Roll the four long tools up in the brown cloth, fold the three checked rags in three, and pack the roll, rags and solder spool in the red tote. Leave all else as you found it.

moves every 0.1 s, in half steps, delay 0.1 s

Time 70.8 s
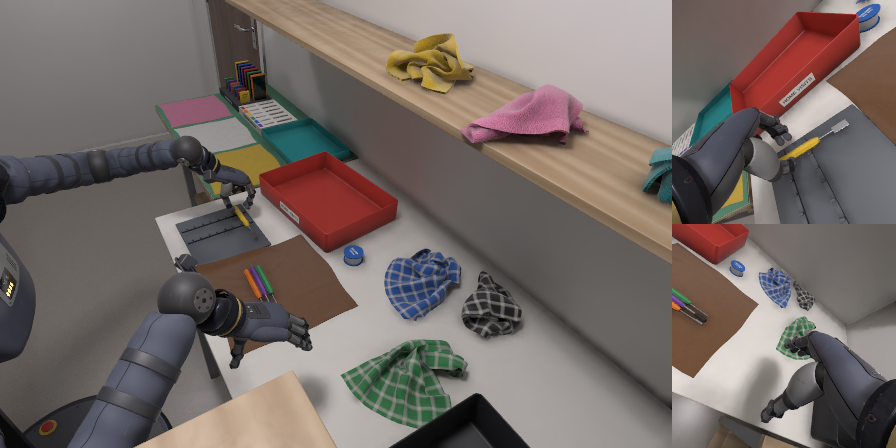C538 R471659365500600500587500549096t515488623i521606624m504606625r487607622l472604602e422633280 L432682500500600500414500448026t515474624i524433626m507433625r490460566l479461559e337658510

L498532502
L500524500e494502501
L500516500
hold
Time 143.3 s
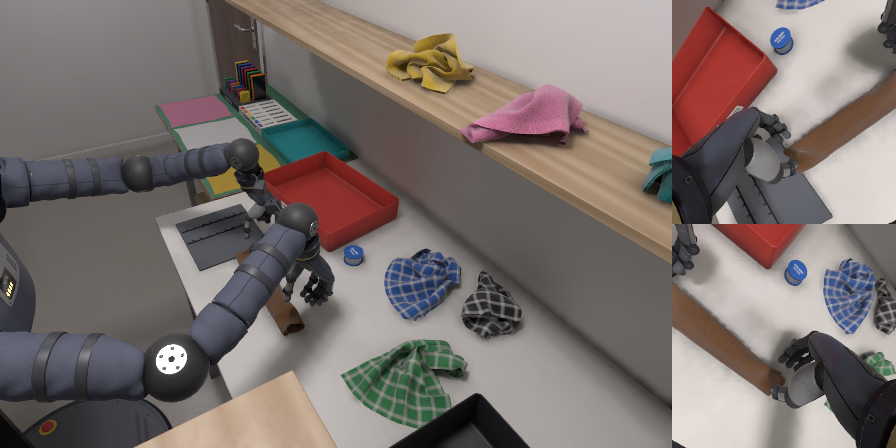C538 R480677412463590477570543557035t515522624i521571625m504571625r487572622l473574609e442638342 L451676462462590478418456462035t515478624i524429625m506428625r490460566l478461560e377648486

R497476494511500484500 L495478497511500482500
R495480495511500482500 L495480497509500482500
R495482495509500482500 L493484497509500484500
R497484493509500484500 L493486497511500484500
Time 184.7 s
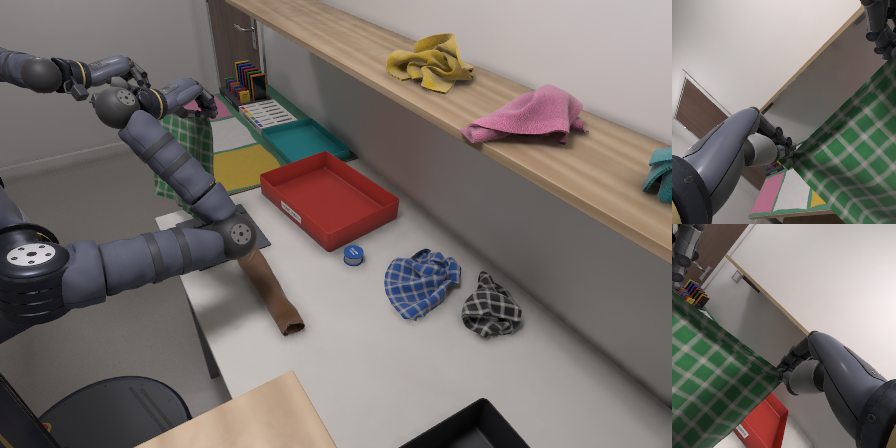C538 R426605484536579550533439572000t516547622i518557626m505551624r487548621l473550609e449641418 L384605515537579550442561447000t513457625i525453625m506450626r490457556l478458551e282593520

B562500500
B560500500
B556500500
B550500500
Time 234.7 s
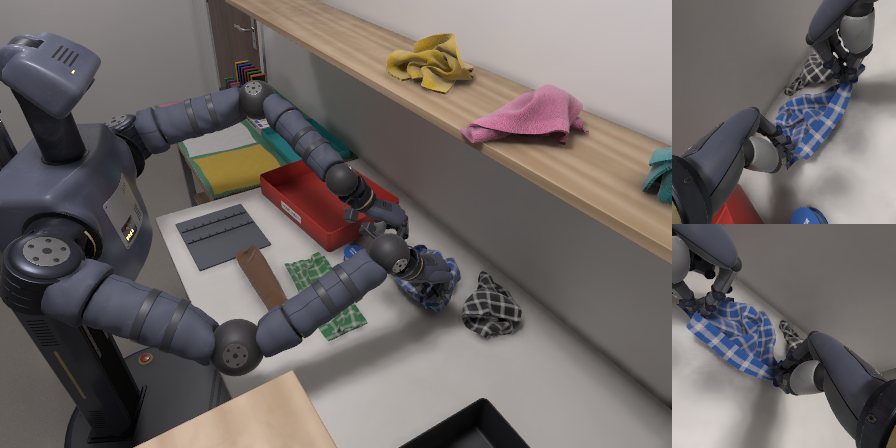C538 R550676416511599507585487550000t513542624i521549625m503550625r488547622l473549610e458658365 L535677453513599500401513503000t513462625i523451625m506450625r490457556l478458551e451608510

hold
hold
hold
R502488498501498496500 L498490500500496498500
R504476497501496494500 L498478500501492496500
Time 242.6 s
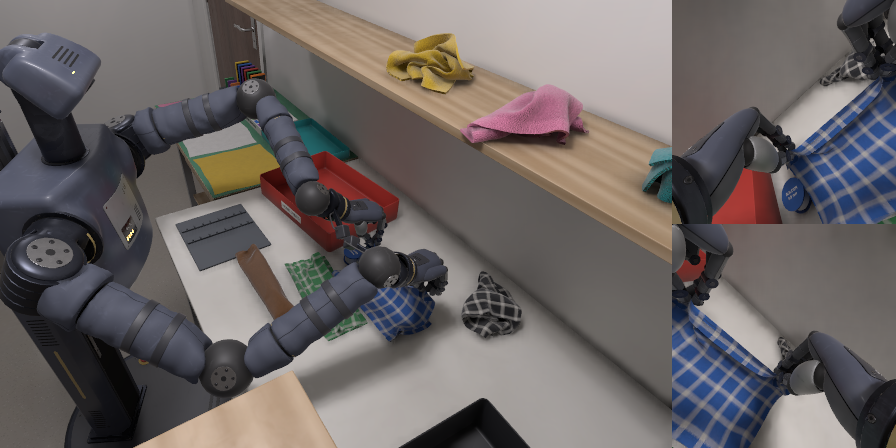C538 R548672415524596515572472564000t513543624i521549625m503550626r488547622l473549610e455663359 L525672453524596515411528463000t514462625i523451625m506450625r490457556l478458551e452606503

R514512508 L512514512
R509508504500500500500 L509508506500500500500
R504504501 L505504503
hold
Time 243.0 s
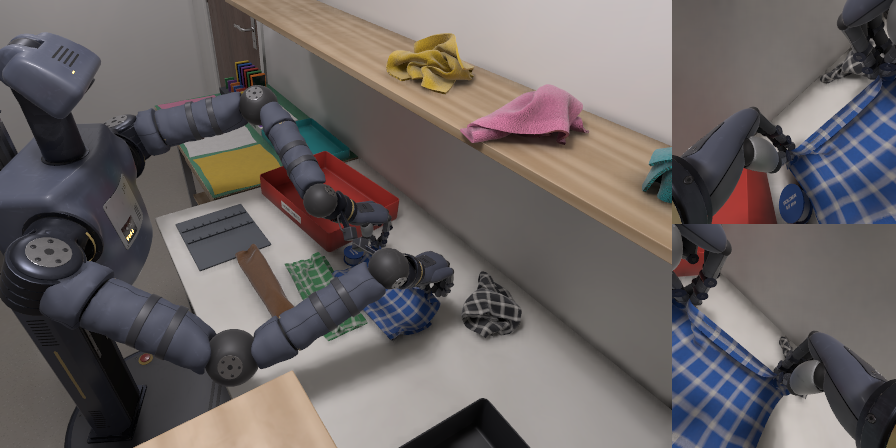C538 R552675417524596515572472564000t513543624i521549625m503551626r488547622l473549610e456661362 L528675455524596515411528463000t514462625i523451625m506450625r490457556l478458551e453609503

R500500500
hold
hold
R502502500498500502500 L500502502498500502500
R502506500497500505500 L500506502497500505500
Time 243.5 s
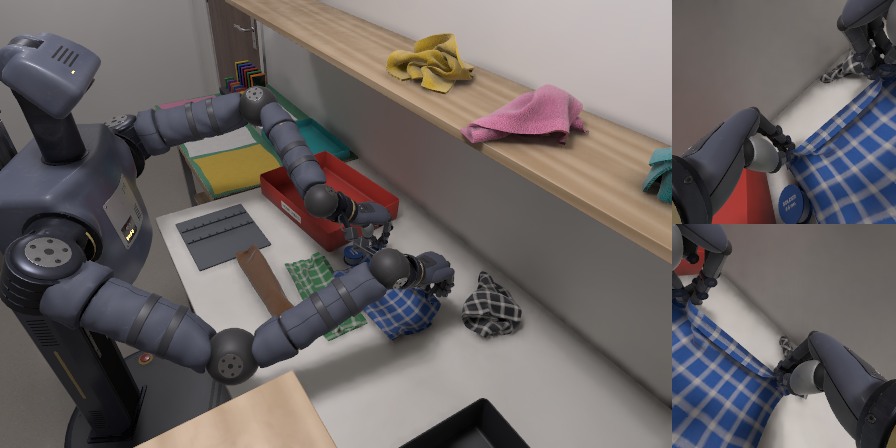C538 R552675418524596515572472564000t513543624i521549625m503551626r488547622l473549610e456661362 L528675455523596515411527463000t514462625i523451625m506450625r490457556l478458551e453609503

R502508502495500507500 L500510502495500507500
R500510500494500509500 L500512502496500509500
R493512495494500509500 L495512497494500509500
R486512490494500509500 L486512492492500512500
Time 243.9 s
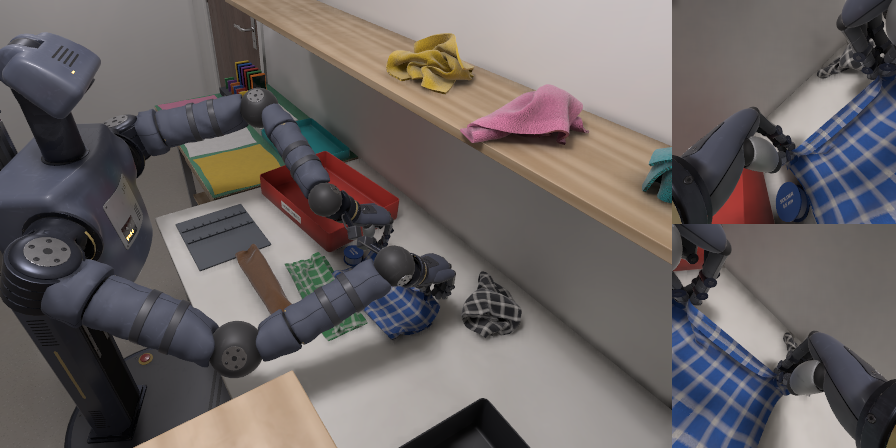C538 R552678418518598511573479565000t513543623i521549625m503551626r488547622l473549610e457659364 L528678455518598511410521462000t514462625i523451625m506450625r490457556l478458551e453611504

R479510486494500509500 L477510488494500511500
R474510482494500509500 L472510483494500509500
R472514481494500511500 L470514483494500509500
R472518483492500512500 L472516483494500511500e500502500
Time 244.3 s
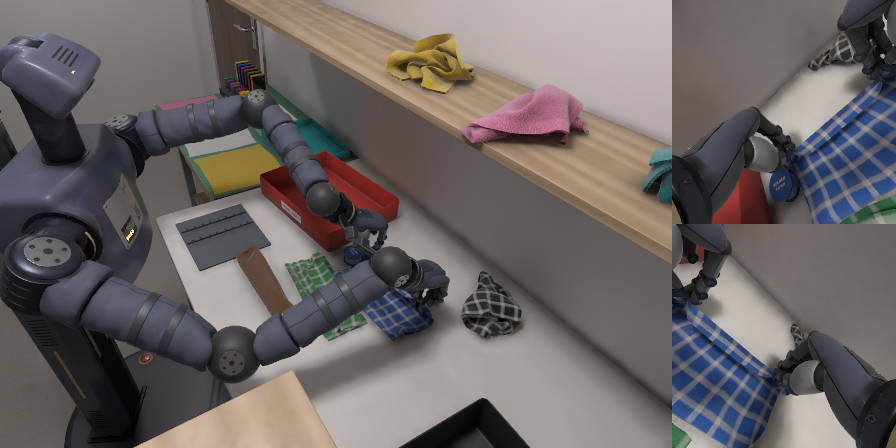C538 R547680414511599507575487565000t513543623i521549625m503551626r488547622l473549610e457660362 L523680452510599506409512461000t514462625i523451625m506450625r490457556l478458551e453612505

R475520484492500512500 L475518484494500511500e500502500
R477518484494500511500 L477518486492500512500e500506502
R481512487494500511500 L482512489492500512500
R488506492492500512500 L487504494492502512500
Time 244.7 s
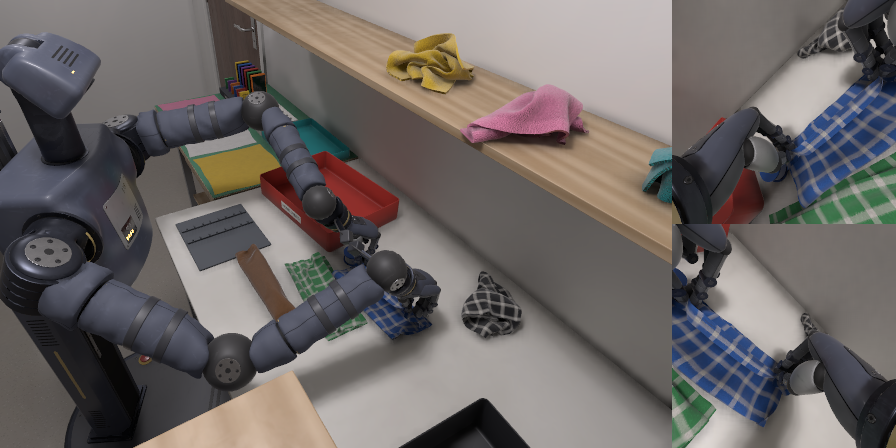C538 R541684411502600502575497566000t513543623i521549625m503551626r488547622l473549610e456661359 L517684448502600501408502460000t514462625i523451625m506450625r490457556l478458551e453613505

R493500495492500512500 L493502497492500512500
R496500499492500512500 L496500499494500511500
R498500498492500512500 L496500499494500511500
R498498498492500512500 L498500498492500512500
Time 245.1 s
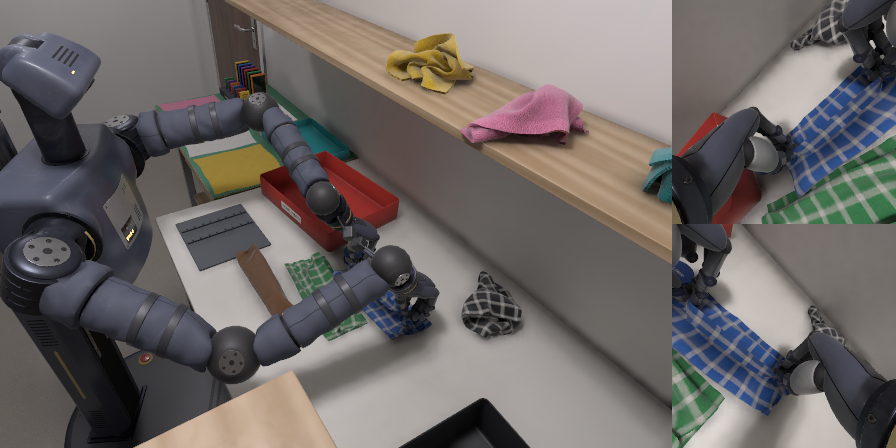C538 R539685410493600496575508565000t512543623i521549625m503551626r488547622l473549610e457658361 L515685447493600495408492461000t514462625i523451625m506450626r490457556l478458551e453614506

R498500498492500512500 L498500500492500512500
R497500496494500511500 L496500501494500511500
R493504495494500511500 L493504497494500511500
R491508494492498512500 L491510494492500512500
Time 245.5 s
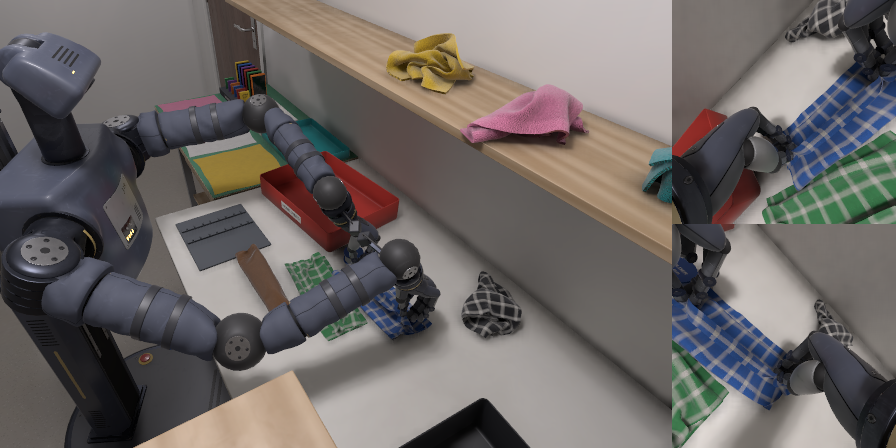C538 R538685409484598491574518565000t512543623i521549625m503551626r488547622l473549610e460654364 L514685447484598490410481461000t514462625i523451625m506450626r490457556l478458551e453616507

R491516494494498509500t507532483 L489516494494500509500
R491520494497500505500 L489520496497500505500
R491520494500500498500 L491518496502500498500
R493516495505500493500 L493514495505500493500
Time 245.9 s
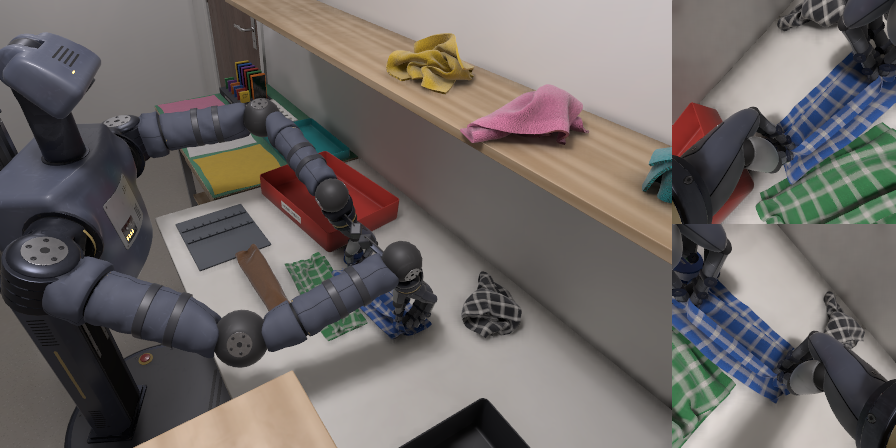C538 R536688407479597487573524564000t512544623i521549625m503551626r488547622l473549610e460653365 L512689445479597486411475462000t514462625i523451625m506450626r490457556l478458551e453618507

R495510497506500491500 L495510497505502493500
R498506498505500493500 L496508499505500493500
R500504498503500495500 L498504500503500493500
L498502500e501492496
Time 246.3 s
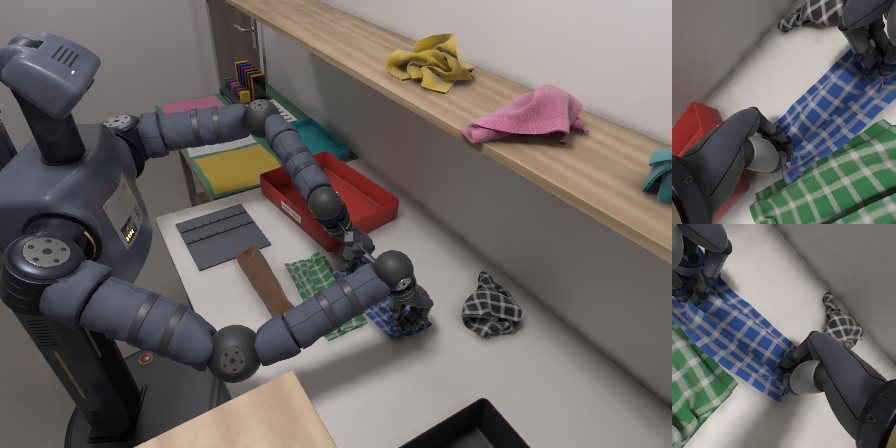C538 R535691407485598490574518565000t512544623i521549625m503551626r488547622l473549610e457658362 L511691445484598490410482462000t514462625i523451625m506450626r490457556l478458551e453619506

R500500498502500498500 L500502500502500500500
R500500500 L500500500
hold
hold
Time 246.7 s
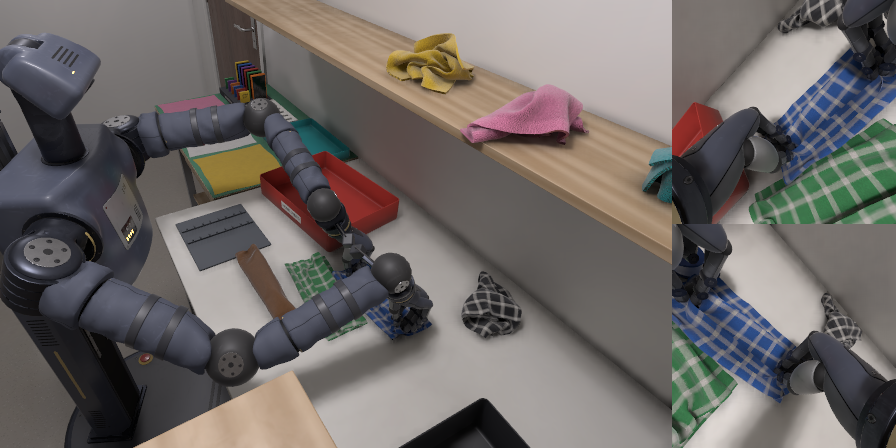C538 R535691407486599491574516565000t512544623i521549625m503551626r488547622l473549610e457660361 L511691444485598491409483462000t514462625i523451625m506450626r490457556l478458551e453618506

R500494500500500498500 L500496502501500496500
R500490500503500495500 L500490502503500493500
R502484500505500493500 L502484502505500493500
R504480501506500491500 L505480503506500491500
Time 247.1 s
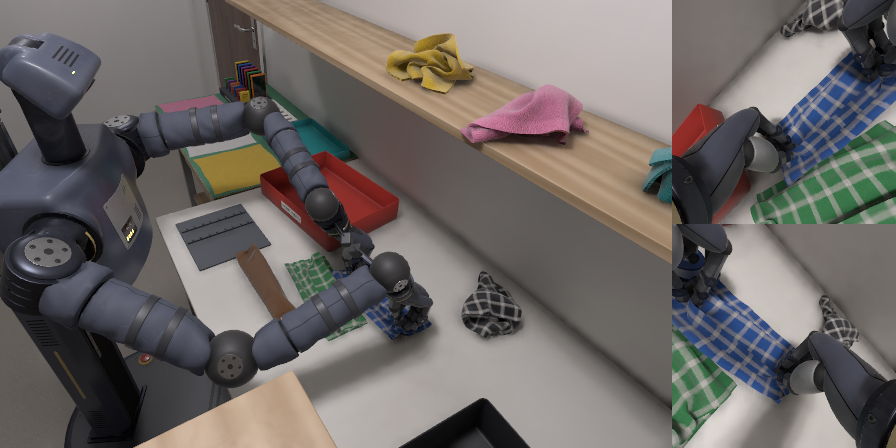C538 R535690407488599493574514565000t512544623i521549625m503551626r488547622l473549610e456660360 L512690445488599492409486461000t514462625i523451625m506450626r490457556l478458551e453617506

R509476502508500486500 L509478506508500488500
R511476506508500486500 L512476508508500488500
R514476508508500486500 L514476508508500486500
R516476509510500486500 L514478510508500486500
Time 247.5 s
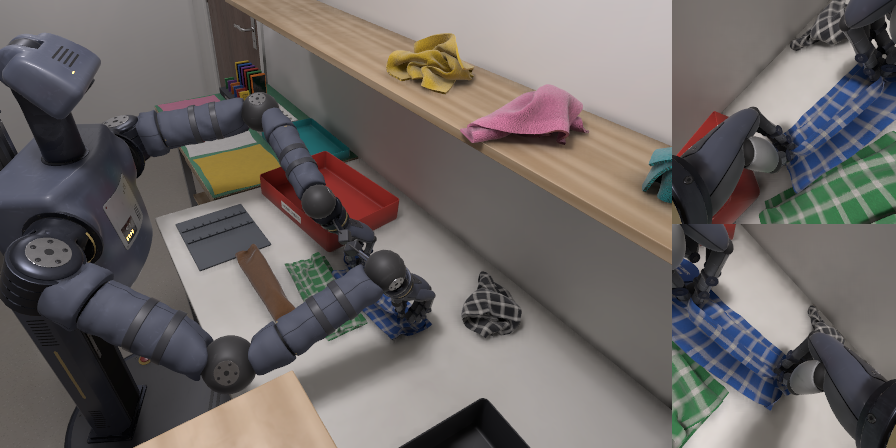C538 R538684408498600498575503566000t512543623i521549625m503551626r488547622l473549610e455661358 L514684446497600498408496461000t514462625i523451625m506450625r490457556l478458551e453614505

R520474510510500486500 L516476511510500486500
R525474514508500486500 L521472512510500486500
R528476517508500486500 L523476516508500486500
R530480519508500486500 L526482518508500488500
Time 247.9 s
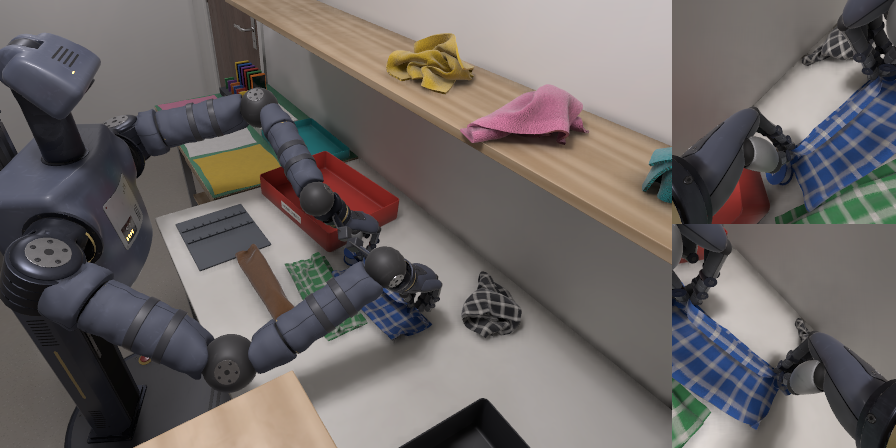C538 R543679412508600505575491566000t512543623i521549625m503551626r488547622l473549610e456661359 L519679449508600505408509461000t514462625i523451625m506450625r490457556l478458551e453611504

R532490520508500486500 L528488519508500488500e499492496
R534498520508500488500 L530496519508500486500e499494496
R534506520506500491500 L532506520508500488500
R532512518506500491500 L530514521506500491500
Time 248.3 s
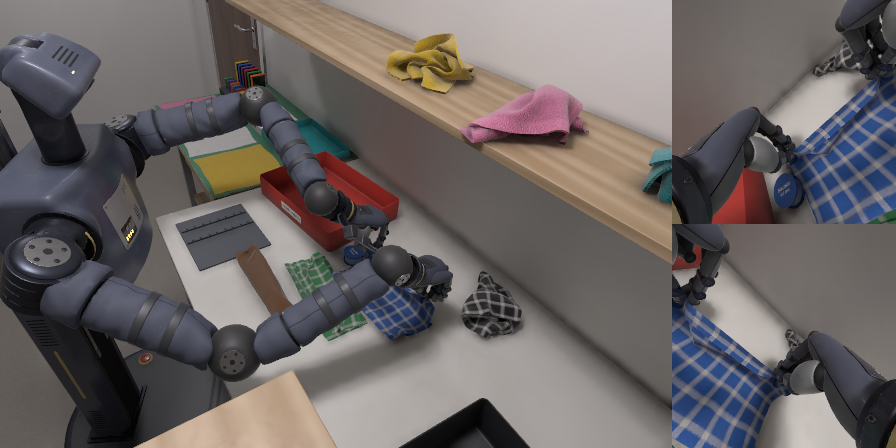C538 R550677416517598511574480565000t512543623i521549625m503551626r488547622l473549610e457660363 L526677453517598510410520462000t514462625i523451625m506450625r490457556l478458551e453609504

R518520511 L517522513
R500524500500500500500 L503526504498500502500
R484518489495500507500 L489520494496500509500
R472510483492500512500 L482510489492500512500
